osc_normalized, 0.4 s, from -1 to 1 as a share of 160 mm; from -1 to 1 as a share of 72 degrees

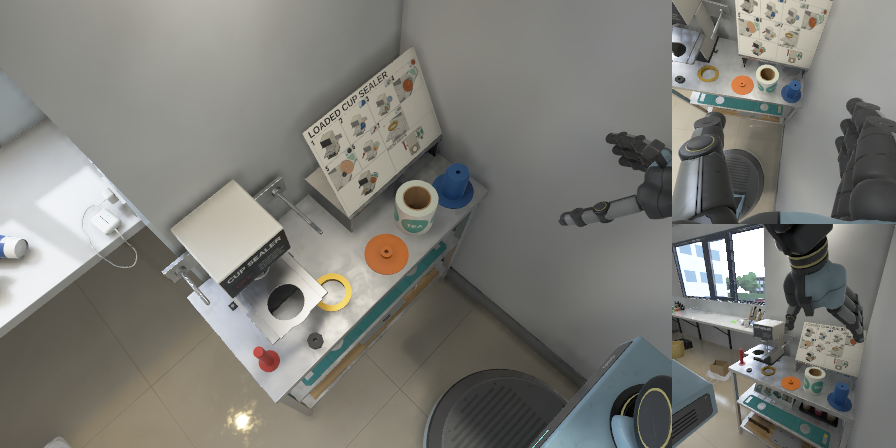R 407 -258 524, 68 -1 -73, 13 -98 13, 152, tips 0 -92 176, 30 90 178, 0 90 178, -30 90 178. Base. Camera 361 377 1281, 38 -25 -89, -65 -75 -7

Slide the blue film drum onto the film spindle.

[0.001, -0.001, -0.227, 0.000, 0.000, 0.000, -1.00, 0.000, 0.000, 0.000, 0.000, 0.000, 0.000, 0.000, 0.000, 0.000, 0.000, 0.000, 0.000, 0.000, 0.000, 0.000]
